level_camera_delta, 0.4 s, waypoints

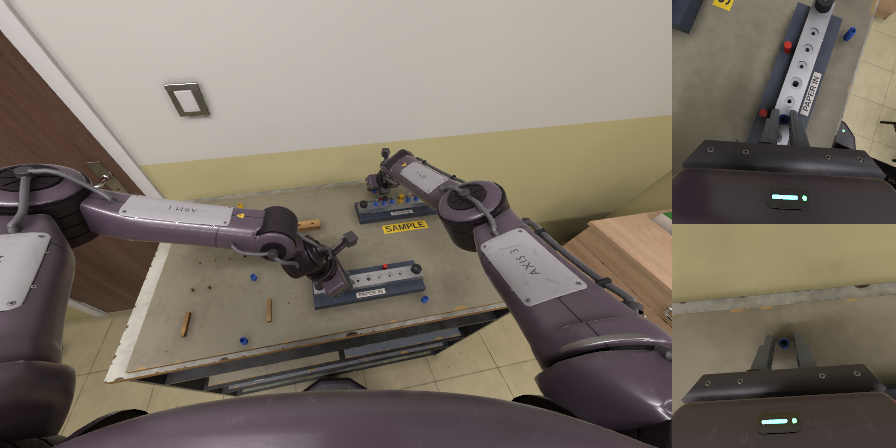R 156 587 679, -10 81 58, 99 0 17, 28. L 31 546 269, 45 87 21, 42 0 -91, 14. Base. Head -2 50. Camera 623, 0 77 64, 100 0 0

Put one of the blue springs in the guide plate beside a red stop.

R500500500500500500472 L500500500500500500513 B500500500
